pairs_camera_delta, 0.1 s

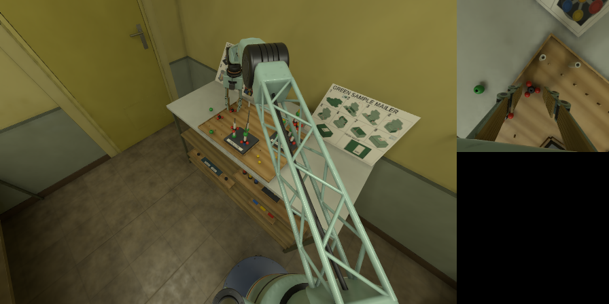R 35 -318 1157, 0 60 80, 97 20 -15, 60. Base. Camera 784, 0 -60 -80

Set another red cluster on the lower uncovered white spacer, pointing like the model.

position x=+0 y=+6 z=+8 rotation rx=+0.2 ry=+0.0 rz=+0.0 | base forward=+0 left=+0 turn_left=+0.0
